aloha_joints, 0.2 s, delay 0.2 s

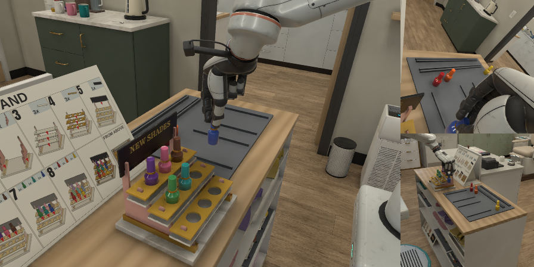R joints -18 -3 116 -62 71 72, 556 32 172, 2 -1 -100, 60 -80 2, 6, tips 21 52 176, 34 78 178, 9 80 178, -15 61 79, -31 60 72. Torso joints 450. Base. Camera 299 673 509, 36 -79 -49, -90 -44 4
[-0.315, -0.051, 2.027, -1.079, 1.232, 1.251, 0.04, 0.021, 0.052, 0.176, 0.034, 0.078, 0.178, 0.009, 0.080, 0.178, -0.015, 0.061, 0.079, -0.031, 0.060, 0.072, 0.450, 0.000, 0.000, 0.000]

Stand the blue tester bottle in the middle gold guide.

[-0.524, 0.044, 1.836, -1.133, 1.580, 1.291, 0.00, 0.022, 0.063, 0.173, 0.033, 0.073, 0.176, 0.009, 0.075, 0.175, -0.015, 0.062, 0.079, -0.030, 0.059, 0.073, 0.450, 0.000, 0.000, 0.000]
